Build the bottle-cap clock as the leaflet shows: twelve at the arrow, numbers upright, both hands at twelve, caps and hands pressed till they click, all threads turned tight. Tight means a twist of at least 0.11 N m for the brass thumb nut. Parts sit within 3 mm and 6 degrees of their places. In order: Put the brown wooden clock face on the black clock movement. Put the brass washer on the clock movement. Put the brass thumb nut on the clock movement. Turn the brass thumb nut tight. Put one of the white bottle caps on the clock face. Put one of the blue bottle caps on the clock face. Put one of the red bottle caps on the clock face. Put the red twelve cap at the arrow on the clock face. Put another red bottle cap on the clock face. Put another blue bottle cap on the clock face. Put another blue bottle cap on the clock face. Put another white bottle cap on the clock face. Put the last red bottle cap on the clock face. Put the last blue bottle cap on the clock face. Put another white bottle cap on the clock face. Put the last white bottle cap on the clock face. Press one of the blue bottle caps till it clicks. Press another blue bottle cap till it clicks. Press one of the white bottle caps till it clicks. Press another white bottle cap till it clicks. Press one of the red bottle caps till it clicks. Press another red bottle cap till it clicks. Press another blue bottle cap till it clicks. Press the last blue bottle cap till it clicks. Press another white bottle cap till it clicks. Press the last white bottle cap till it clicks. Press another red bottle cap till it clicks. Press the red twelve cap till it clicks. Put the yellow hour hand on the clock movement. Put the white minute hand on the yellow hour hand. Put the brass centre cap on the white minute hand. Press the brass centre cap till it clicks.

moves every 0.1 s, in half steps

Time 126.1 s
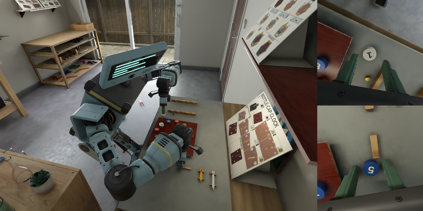C536 R523683377500600500482500402046e465637328 L505674476500600500505500600046e529627549

hold
hold
R500500500500500500479
hold
hold
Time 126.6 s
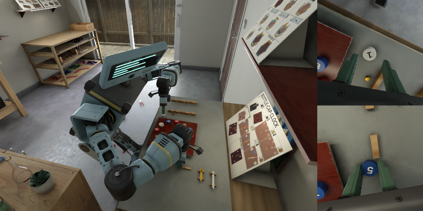C536 R523683377500600500482500402029e465637328 L505674476500600500505500600046e529627549

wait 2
R500500500500500500495
R500488500 L500510500
R500466500 L500530498
R495452509500518500500 L498542498
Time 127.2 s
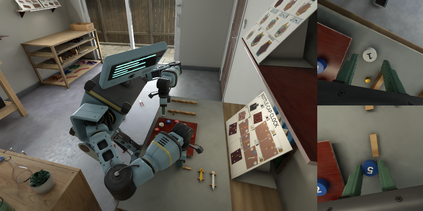C536 R523680377500600500482500402029e465636328 L505677476500600500505500600046e529628549

R485452524500548500500 L498542500
R475460537500572500500 L500528500
R468470546500584498500e511476510 L500512500
R465478550498592498500e509474507 L500502500
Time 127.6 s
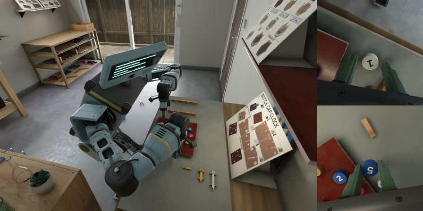C536 R518671384500600500439500421029e467631329 L505683476500600500505500600046e529632548

R465484548500594500500
R467490548500594500500
R467494548500594500500
R465494550500594500500e517482512
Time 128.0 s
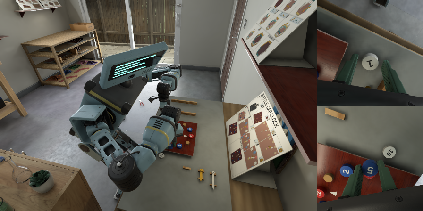C536 R511669395500600500402500479029e470628331 L505683476500600500505500600046e529632548

R465494548500594498500e514478514
R467498548500594498500e518478519
R467500548500594500500e520480519
R467502550500594500500e523480523
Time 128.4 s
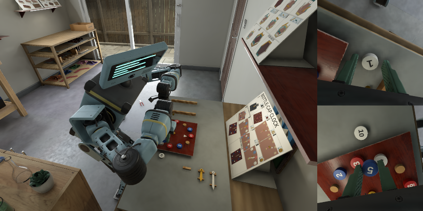C536 R503668406500600500411500546029e474623335 L505683476500600500505500600046e529632548

R465502550500594498500e523476527
R465506548500594498500e523478527
R468510546500592498500e524480529
R473514539500576500500e523486527
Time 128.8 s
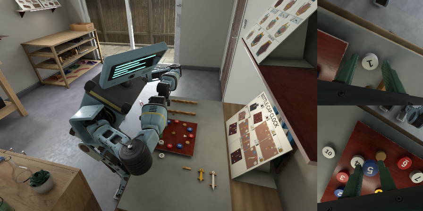C536 R496670416501600500461500592029e479618341 L505683476500600500505500600046e529632548

R482516528500554500500e517490522
R490514515500532500500
R495506505500514500500
hold
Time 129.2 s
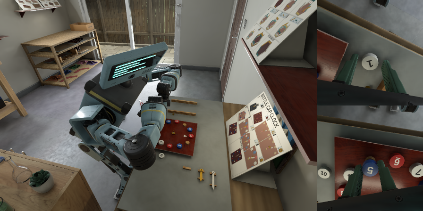C536 R493672420500600500488500599029e482617344 L505683476500600500505500600046e529633548

R500500500
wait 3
R500500498
hold
hold
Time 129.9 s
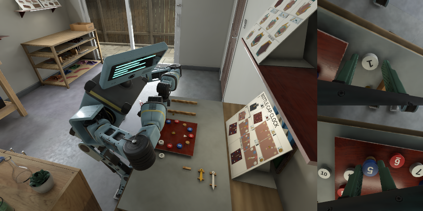C536 R493672420500600500488500599029e481617344 L505683476500600500505500600046e529633548

hold
R500506502
R498512502500498500500
R498518500
R500520500
